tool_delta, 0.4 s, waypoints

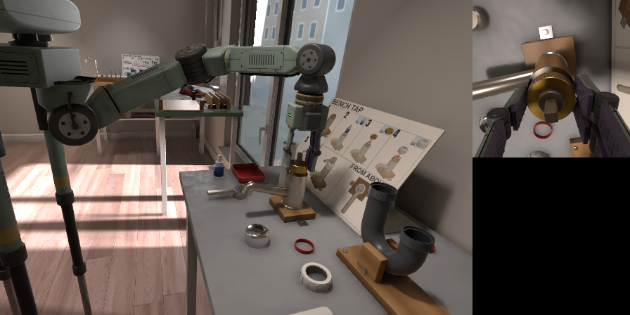R 177 259 653, 0 100 0, 99 0 13, 47. Base. Camera 402, 2 37 93, 100 -7 0

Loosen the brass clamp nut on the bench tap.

R499500500500500498511 B500500500
